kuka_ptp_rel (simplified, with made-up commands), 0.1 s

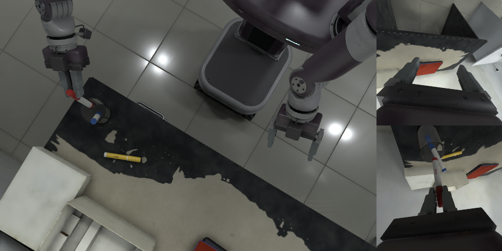R joints 36 43 8 91 -102 -46 61, 576 -365 226, 67 39 -64, -41 90 11, 19. L joints -16 0 34 126 80 -31 -66, 407 205 225, 51 39 -77, -16 92 35, 94. Torso joints 684. Camera 559 -17 1004, -8 -5 -100, -52 86 0

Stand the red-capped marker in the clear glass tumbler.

R: PTP_REL {A1 -0.01, A2 0.12, A3 0.02, A4 -0.11, A5 0.05, A6 0.01, A7 -0.05}
R: GRIP(0.0)
